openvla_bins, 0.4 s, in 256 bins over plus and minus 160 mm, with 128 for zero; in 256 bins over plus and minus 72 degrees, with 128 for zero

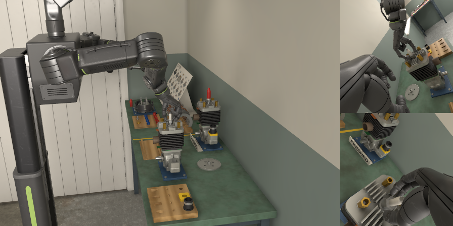R 2 23 1513, -10 95 29, 92 -2 40, 29, tips 13 18 104, 20 59 105, 5 60 106, -8 34 51, -18 33 46. L -75 -114 1692, 18 98 8, -50 3 86, 18, tips 14 -18 90, 14 -60 91, 5 -36 62, -8 -34 55, -18 -32 50. Base. Camera 776, -2 -94 -34

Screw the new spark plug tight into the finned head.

127 128 129 127 59 103 92 128 128 128 128 128 128 128 128 128 128 128 130 128 128 130 128 128 128 128 128 128 58 128 128 128 128 128 128 128 128 128 128 128 128 128 128 128 128 128 128
